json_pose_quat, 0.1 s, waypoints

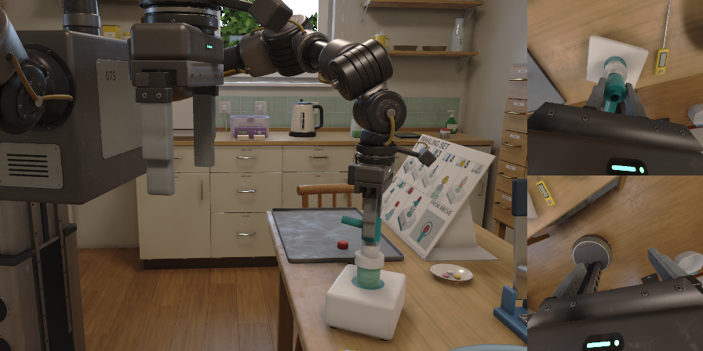R 388 -417 360, 0 0 -100, 0 -100 0, 110. L 595 -12 178, 0 0 -100, -26 -96 0, 33. Base. Camera 525 -812 442, -16 96 -21, 99 16 1
{"right": {"position": [0.388, -0.417, 0.360], "rotation": [0.000, -1.000, 0.000, 0.000], "gripper": 0.110}, "left": {"position": [0.595, -0.012, 0.178], "rotation": [0.001, -0.991, 0.134, 0.000], "gripper": 0.033}, "base": [0.000, 0.000, 0.000]}

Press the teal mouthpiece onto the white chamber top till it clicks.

{"left": {"position": [0.595, -0.012, 0.163], "gripper": 0.023}, "base": [0.000, 0.000, -0.001]}
